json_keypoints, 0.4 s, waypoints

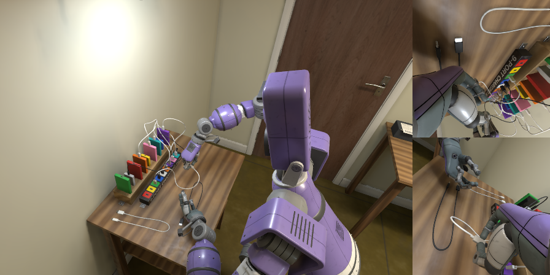R 502 -195 95, 2 -5 -100, 29 96 -4, 2, tips 18 34 107, 18 57 108, 6 45 63, -10 42 56. L 456 -17 114, 67 -67 32, -18 27 94, 19, tips 15 -29 124, 23 -63 125, 6 -63 125, -10 -40 66. Base. Camera 176 589 1049, 24 -71 -66, -92 -38 8
{"right": {"points": [499.2, -188.8, 215.3, 498.9, -205.1, 95.9, 505.1, -184.5, 95.0], "thumb": [18.2, 34.3, 106.5], "index": [18.4, 56.8, 108.1], "middle": [6.0, 44.8, 62.8], "ring": [-9.9, 42.4, 55.9]}, "left": {"points": [375.1, 63.3, 74.9, 452.2, -11.3, 132.0, 459.3, -22.0, 95.1], "thumb": [14.6, -29.3, 124.0], "index": [23.4, -63.5, 125.4], "middle": [6.4, -63.4, 124.9], "ring": [-9.8, -40.4, 66.0]}, "base": [0.0, 0.0, 0.000]}

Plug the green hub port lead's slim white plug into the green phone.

{"right": {"points": [501.3, -81.8, 225.9, 513.1, -114.1, 110.5, 509.6, -94.8, 106.5], "thumb": [18.7, 47.4, 99.6], "index": [21.4, 44.1, 99.8], "middle": [6.0, 44.8, 63.1], "ring": [-10.6, 42.1, 56.3]}, "left": {"points": [375.1, 63.7, 74.7, 452.2, -11.0, 131.9, 459.3, -21.7, 95.0], "thumb": [14.8, -29.3, 124.0], "ring": [-9.8, -40.4, 66.1]}, "base": [0.0, 0.1, 0.000]}
